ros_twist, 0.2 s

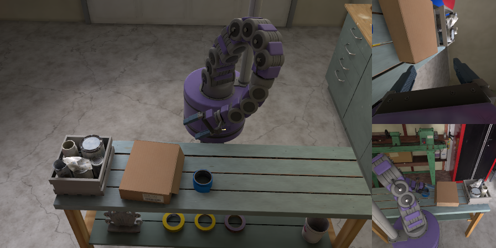R 338 -120 214, 1 -86 -50, 0 -50 86, 94. Base. Camera 1392 -115 1288, -71 -2 -70, -3 100 0

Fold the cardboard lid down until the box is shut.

finished: true
